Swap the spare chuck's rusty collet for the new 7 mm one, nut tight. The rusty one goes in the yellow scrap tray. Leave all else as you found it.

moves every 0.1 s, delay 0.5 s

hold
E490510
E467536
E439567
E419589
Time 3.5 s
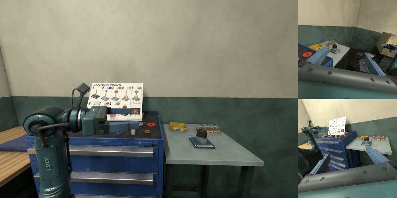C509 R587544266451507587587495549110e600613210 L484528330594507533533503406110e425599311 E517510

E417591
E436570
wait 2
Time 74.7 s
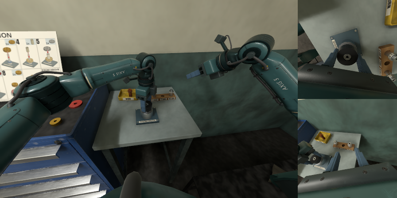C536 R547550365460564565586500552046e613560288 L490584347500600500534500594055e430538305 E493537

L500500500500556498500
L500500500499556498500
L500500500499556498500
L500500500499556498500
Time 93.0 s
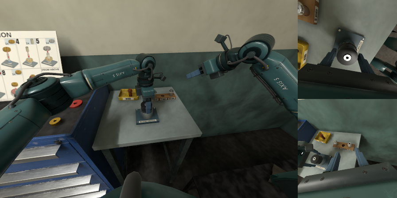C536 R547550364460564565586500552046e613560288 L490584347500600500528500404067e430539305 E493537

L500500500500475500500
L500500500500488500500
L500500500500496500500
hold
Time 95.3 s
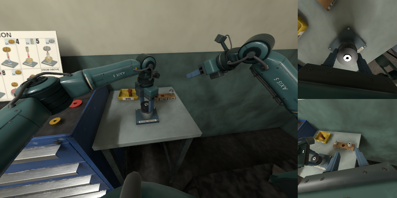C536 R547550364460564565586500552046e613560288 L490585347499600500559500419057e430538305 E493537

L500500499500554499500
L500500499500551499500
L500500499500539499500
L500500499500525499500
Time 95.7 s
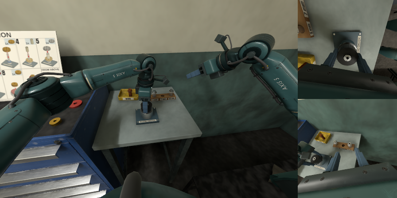C536 R547550364460564565586500552046e613560288 L490585347499600500483500401057e430539305 E493537

L500500499500514499500
L500500499499509499500
L500500499499507499500
L500500499500506499500
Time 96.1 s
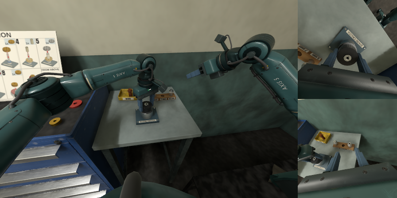C536 R547550364460564565586500552046e613560288 L490585347499600500424500435057e430539305 E493537

L500500499500506499500
L500500499500506499500
L500500499500506499500
L500500499500507499500
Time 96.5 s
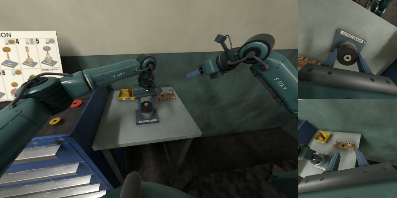C536 R547550364460564565586500552046e613560288 L490585347499600500406499466057e430539305 E493537

L500500499500507499500
L500500499500507499500
L500500500500499500500
hold
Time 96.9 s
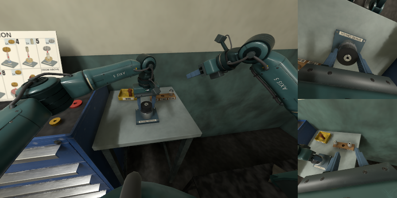C536 R547550364460564565586500552046e613560288 L490585347499600500403499474057e430539305 E493537

hold
hold
hold
L500500500500509500500
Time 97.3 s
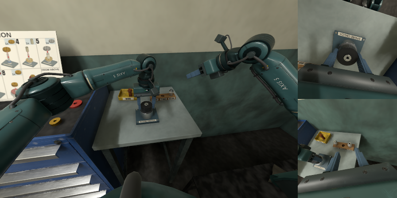C536 R547550364460564565586500552046e613560288 L490585347499600500401499483057e430539305 E493537

L500500500500518500500
L500500500500521500500
L500500500500519500500
L500500500500513500500
hold
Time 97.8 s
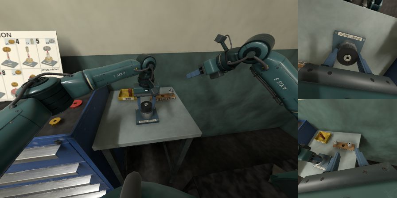C536 R547550364460564565586500552046e613560288 L490585347499600500402499481057e430539305 E493537

L500500500500503500500
hold
hold
L500500499500508500500
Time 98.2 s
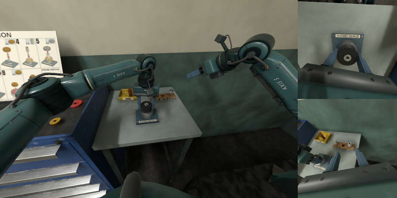C536 R547550364460564565586500552046e613560288 L490585347499600500400499505056e430539305 E493537

L500500499500514500500
L500500500500511500500
hold
hold
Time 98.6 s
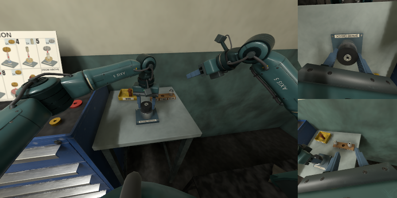C536 R547550364460564565586500552046e613560288 L490585348499600500400499509057e430539305 E493537

L500500500500507500500
L500500500500513500500
L500500500500510500500
hold
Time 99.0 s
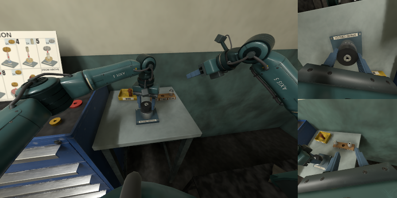C536 R547550364460564565586500552046e613560288 L490585347499600500402499522056e430539305 E493537

hold
L500500500500503500520
hold
hold
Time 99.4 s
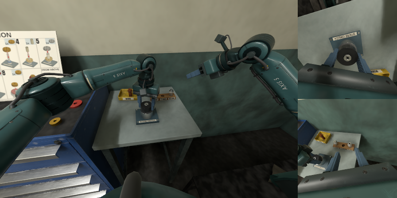C536 R547550364460564565586500552046e613560288 L490585347499600500405499530055e430539305 E493537

hold
hold
hold
L499499500
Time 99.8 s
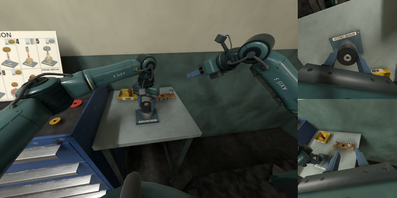C536 R547550364460564565586500552046e613560288 L490585347499600500405499532055e430539305 E493537

L499493500
L500485500
L499475499501500500500
L497469498503499500500
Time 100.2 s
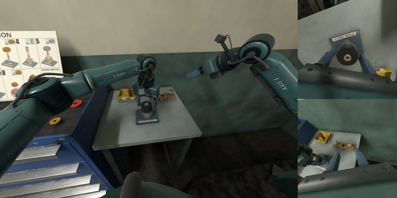C536 R547550364460564565586500552046e613560288 L490585347499600500406499534075e430539305 E493537

L491471497507495499500
L485478495511492499500
L481486493514491498500
L481490492515492498500
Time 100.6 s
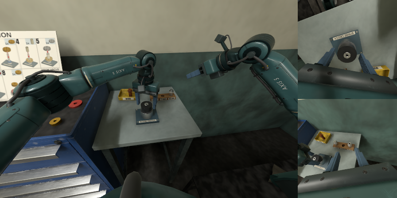C536 R547550364460564565586500552046e613560288 L490580347499600500406499534075e430537305 E493537

L482492492514492498500
L482492492514491498500
L481492492514491498500
L481491492514491498500
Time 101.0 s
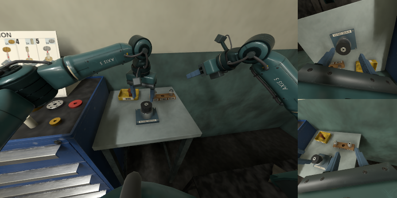C536 R547550364460564565586500552046e613560288 L485569345500599513404496526075e424531303 E493537

L481491492514491498500
L481491492514491498500
L480491492515491498500
L481491492514491499500
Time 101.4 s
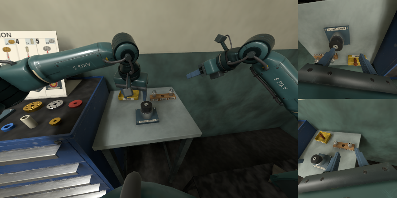C536 R547550364460564565586500552046e613560288 L478566342500595533401495514075e410529298 E493537

L483492493512492499500
L486493494510494499500
L489495496508496499500
L493496497505497499500
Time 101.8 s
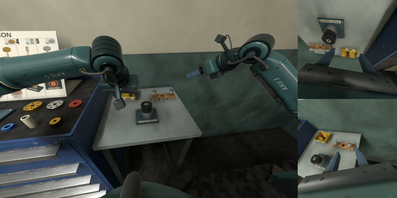C536 R547550364460564565586500552046e613560288 L469561338496584555400497498075e400527293 E493537

L497498499502498500500
hold
hold
hold
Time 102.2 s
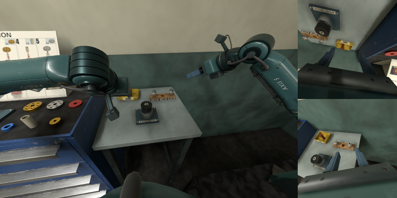C536 R547550364460564565586500552046e613560288 L463558335491574567401499488075e394526289 E493537

hold
hold
hold
hold
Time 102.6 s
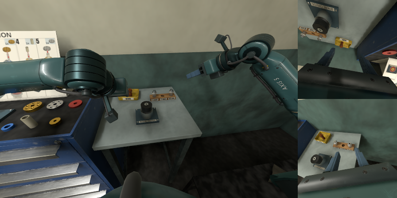C536 R547550364460564565586500552046e613560288 L461557335490571570401501485075e393526288 E493537

hold
hold
hold
hold
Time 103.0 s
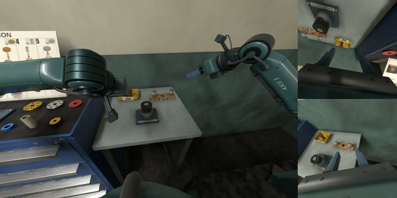C536 R547550364460564565586500552046e613560288 L461557335490571570401500485075e393526288 E493537

hold
hold
hold
hold
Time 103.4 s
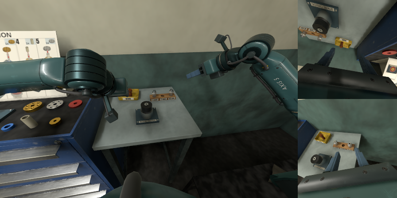C536 R547550364460564565586500552046e613560288 L461557335490571570401500485075e393526288 E493537

done
